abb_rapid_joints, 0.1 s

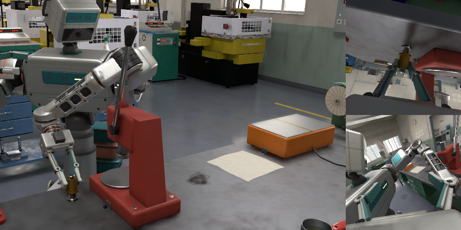R joints 61 24 -12 121 -86 93 -34, 377 -61 1235, -31 95 -10, 94 28 -19, 144. L joints 123 13 -131 103 -149 106 -79, 673 238 925, 59 56 -57, -69 73 0, 32. Torso joints 220. Camera 1763 729 1493, -95 -15 -28, -16 99 3
T_ROB_R: MoveAbsJ [61.3,23.5,-12.4,120.9,-86.0,92.8,-33.6], vmax, fine, tool0;
T_ROB_R: g_MoveTo 143.9;
T_ROB_L: MoveAbsJ [123.1,12.7,-131.0,102.9,-148.9,105.7,-78.9], vmax, fine, tool0;
T_ROB_L: g_MoveTo 32.4;
Set_torso [219.9];

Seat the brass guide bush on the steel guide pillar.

T_ROB_R: MoveAbsJ [61.2,23.5,-12.4,120.9,-85.9,92.8,-33.7], vmax, fine, tool0;
T_ROB_L: MoveAbsJ [120.8,12.7,-131.1,102.5,-150.9,106.1,-78.0], vmax, fine, tool0;
T_ROB_L: g_MoveTo 0.9;
